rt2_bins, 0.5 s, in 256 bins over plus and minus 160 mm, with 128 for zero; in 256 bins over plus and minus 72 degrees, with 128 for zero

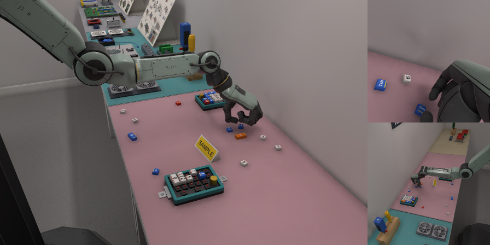R 724 288 20, 3 0 -100, 100 -6 3, 13, tips 23 34 128, 23 79 130, 8 52 90, -13 49 80. Base. Camera 647 -620 603, -12 83 -54, 99 14 0

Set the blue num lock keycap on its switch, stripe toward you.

0 128 131 116 128 127 129 239 128 129 128 128 126 128 128 129 128 128 128 128 128 128 128
